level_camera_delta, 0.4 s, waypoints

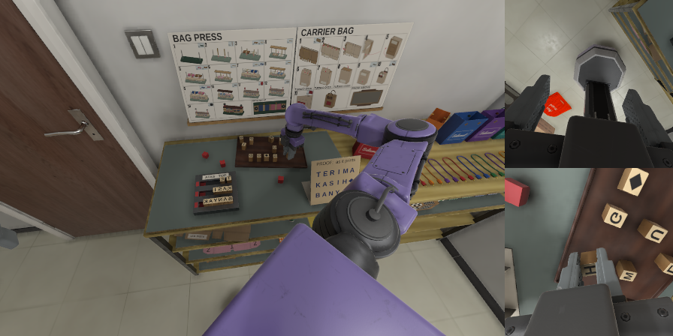R 160 619 579, 0 100 0, -51 0 86, 21. L -394 280 58, 0 100 0, 69 0 72, 94. Head -46 51. Camera 686, 0 78 63, 100 0 0

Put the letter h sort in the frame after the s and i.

R342472414500522501479 L499500500500500500500
